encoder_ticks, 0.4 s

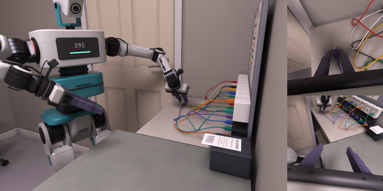R joints 125 58 -147 125 -10 17 -91, 400 -81 966, 18 82 -54, 98 -21 0, 80. L joints 55 70 -78 106 44 -109 140, 353 540 835, -16 69 -71, 98 22 0, 30. Torso joints 354. Base. Camera 1013 -391 1193, -71 64 -27, 68 73 -4
3469,2712,373,3471,1938,2241,1012,80,2678,2840,1158,3259,2554,809,3643,30,354,0,0,2048

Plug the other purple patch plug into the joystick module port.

3469,2712,373,3472,1938,2241,1012,80,2676,2813,1173,3191,2582,794,3671,30,354,0,0,2048
